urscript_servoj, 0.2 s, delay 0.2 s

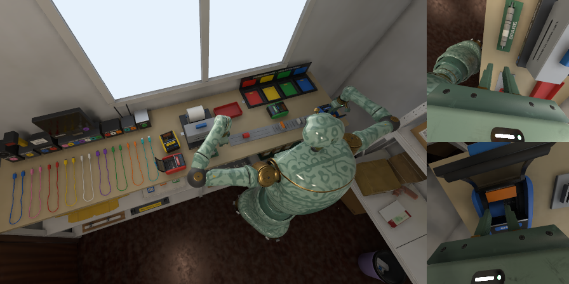R joints 87 89 -84 98 118 -97 -141, 413 -536 867, 0 1 -100, 1 100 1, 30. L joints 139 80 -114 129 -117 119 -83, 372 348 997, -1 0 -100, 100 -3 -1, 23. Torso joints 250. Base. Camera -102 591 2043, 42 -18 -89, -33 -94 3
servoj([1.5127, 1.5479, -1.4733, 1.7035, 2.0632, -1.6884, -2.4618]) # right
rq_move(186) # right
servoj([2.4269, 1.3938, -1.9887, 2.2544, -2.0393, 2.0744, -1.4570]) # left
rq_move(202) # left
set_torso([0.250])
set_base([0.000, 0.000, 0.0000])

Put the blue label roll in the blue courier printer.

servoj([1.5226, 1.5518, -1.4601, 1.7093, 2.0797, -1.7191, -2.4470]) # right
rq_move(151) # right
set_base([0.000, 0.000, 0.0002])
